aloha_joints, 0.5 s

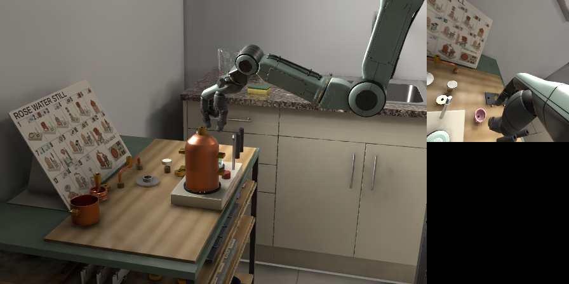R joints 3 4 106 -20 -76 31, 603 -84 1005, 3 -2 -100, 82 -57 4, 17, tips 19 31 149, 21 82 150, 8 52 89, -13 49 79. Torso joints 838. Base. Camera 222 1445 1504, 23 -91 -33, -97 -24 1
[0.060, 0.077, 1.842, -0.348, -1.323, 0.535, 0.15, 0.019, 0.031, 0.149, 0.021, 0.082, 0.150, 0.008, 0.052, 0.089, -0.013, 0.049, 0.079, 0.838, 0.000, 0.000, 0.000]

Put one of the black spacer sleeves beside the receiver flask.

[0.319, -0.041, 1.946, -0.102, -1.207, 0.150, 0.15, 0.019, 0.031, 0.149, 0.020, 0.082, 0.150, 0.008, 0.052, 0.089, -0.013, 0.048, 0.079, 0.838, 0.000, 0.000, 0.000]
